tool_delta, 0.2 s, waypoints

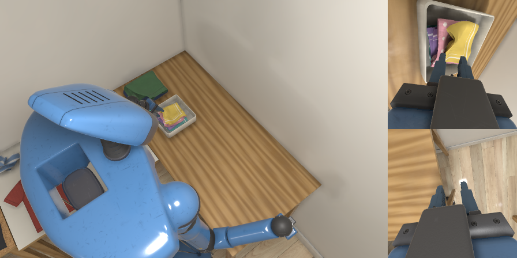R 326 1419 373, 29 93 24, 58 3 -81, 34. L -261 1470 1016, 48 82 31, 64 -57 52, 27. Base. Camera 2378, -4 85 52, 100 5 0

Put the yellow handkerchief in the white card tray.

R500500500 L490519488512503501500 B500500500
